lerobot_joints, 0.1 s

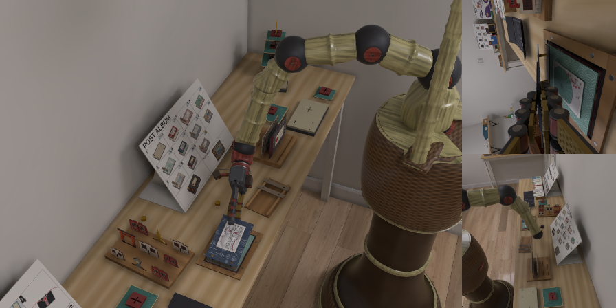R joints -32 70 21 74 87 71 112, 404 541 76, -46 83 -32, 7 -33 -94, 4. Torso joints 412. Base. Camera -338 1459 1447, 46 -57 -67, -79 -62 -1
{"j1.pos": -31.8, "j2.pos": 69.9, "j3.pos": 20.5, "j4.pos": 74.0, "j5.pos": 87.4, "j6.pos": 71.2, "j7.pos": 111.7, "grip.pos": 3, "t1.pos": 411.9, "forward.pos": 0.0, "left.pos": 0.0, "turn_left.pos": 0.0}

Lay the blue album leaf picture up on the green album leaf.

{"j1.pos": -31.9, "j2.pos": 70.9, "j3.pos": 20.4, "j4.pos": 73.1, "j5.pos": 87.4, "j6.pos": 71.2, "j7.pos": 111.7, "grip.pos": 0, "t1.pos": 411.9, "forward.pos": 0.0, "left.pos": 0.0, "turn_left.pos": 0.0}
